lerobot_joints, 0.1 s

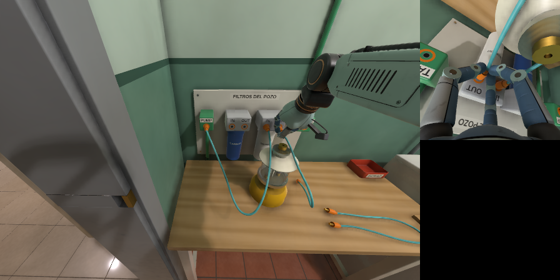R joints 6 -3 84 5 56 -98, 565 -36 251, 49 0 -87, -1 100 0, 6, tips 0 -16 146, 5 3 145, -10 7 148. Torso joints 21. Base. Camera 110 213 523, 82 3 -57, 4 -100 0
{"j1.pos": 5.9, "j2.pos": -2.6, "j3.pos": 83.6, "j4.pos": 5.1, "j5.pos": 56.1, "j6.pos": -97.8, "grip.pos": 4, "thumb_x.pos": 0.0, "thumb_y.pos": -15.7, "thumb_z.pos": 145.7, "index_x.pos": 4.7, "index_y.pos": 3.2, "index_z.pos": 145.1, "middle_x.pos": -9.6, "middle_y.pos": 7.5, "middle_z.pos": 148.1, "t1.pos": 21.2, "forward.pos": 0.0, "left.pos": 0.0, "turn_left.pos": 0.0}

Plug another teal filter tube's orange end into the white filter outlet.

{"j1.pos": 6.0, "j2.pos": -1.9, "j3.pos": 82.5, "j4.pos": 5.1, "j5.pos": 56.3, "j6.pos": -97.8, "grip.pos": 0, "thumb_x.pos": 0.0, "thumb_y.pos": -4.4, "thumb_z.pos": 140.6, "index_x.pos": -0.3, "index_y.pos": -5.9, "index_z.pos": 140.1, "middle_x.pos": -7.2, "middle_y.pos": -3.1, "middle_z.pos": 144.5, "t1.pos": 21.2, "forward.pos": 0.1, "left.pos": 0.0, "turn_left.pos": 0.0}
